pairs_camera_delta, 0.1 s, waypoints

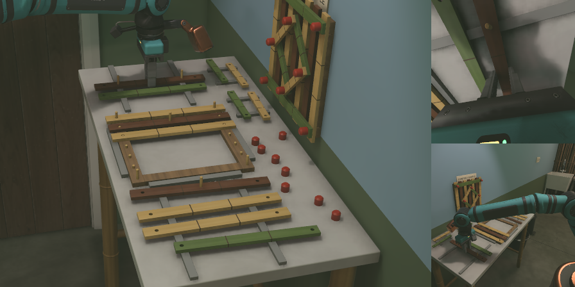R -170 -167 1869, -4 86 52, -28 -50 82, 25. Camera 853, 4 -85 -52

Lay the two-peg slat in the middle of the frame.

position x=+2 y=-27 z=-21 rotation rx=+0.0 ry=+0.1 rz=+0.0 grip=-25
